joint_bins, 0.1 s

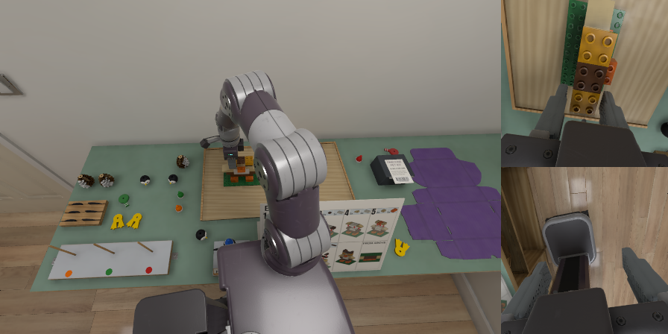R joints -5 -2 35 124 0 23 5, 306 -166 239, 0 0 -100, 0 -100 0, 94. L joints 104 27 50 72 0 30 -111, -38 584 134, 0 1 -100, -11 -99 -1, 44. Torso joints 804. Base. Head 81 57. Camera -49 72 866, 9 54 -84, 99 -16 0

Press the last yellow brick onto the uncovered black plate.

128 128 128 128 128 128 128 255 128 128 128 128 128 128 128 118 128 128 128 128 128 128
